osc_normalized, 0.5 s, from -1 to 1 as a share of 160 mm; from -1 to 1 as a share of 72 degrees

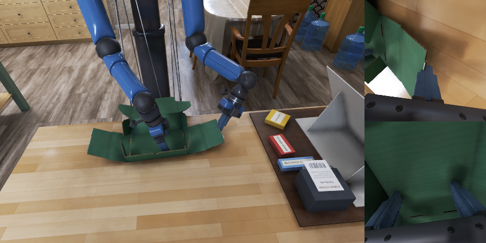R 475 72 18, -2 25 -97, -100 -8 0, 90. L 428 306 37, 28 -48 -83, -6 85 -52, 0. Base. Camera 1108 142 705, -74 1 -67, 5 100 -4

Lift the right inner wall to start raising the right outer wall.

[-0.014, 0.000, -0.065, 0.000, 0.000, 0.000, -0.93, 0.019, -0.160, 0.175, -0.094, 0.117, -0.087, 1.00, 0.000, 0.000, 0.000]
